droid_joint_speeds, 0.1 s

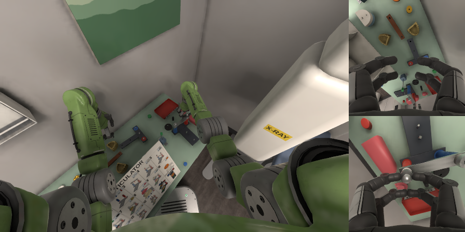R joints -5 23 45 16 32 -102 -74, 614 -152 908, 0 0 -100, -35 94 0, 18, tips 18 -17 130, 18 17 130, -18 7 126, -18 -7 126. L joints 14 -30 96 47 120 148 -65, 451 292 1063, 1 0 -100, 99 16 1, 37, tips 18 26 130, 18 -26 131, -18 -26 130, -18 26 130. Torso joints 824. Base. Head -7 56. Camera 104 -7 1659, 56 -7 -83, -12 -99 0

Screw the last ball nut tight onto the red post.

[0.07, -0.08, 0.22, -0.23, -0.08, 0.16, 1.91, 0.97, 0.000, 0.000, 0.000, 0.000, 0.000, 0.000, 0.000, 0.000, 0.000, 0.000, 0.000, 0.000, 0.00, 0.00, -0.01, 0.01, 0.01, -0.01, 0.00, 0.71, 0.000, 0.000, 0.000, 0.000, 0.000, 0.000, 0.000, 0.000, 0.000, 0.000, 0.000, 0.000, 0.002, 0.000, 0.000, 0.00, 0.00, 0.00]
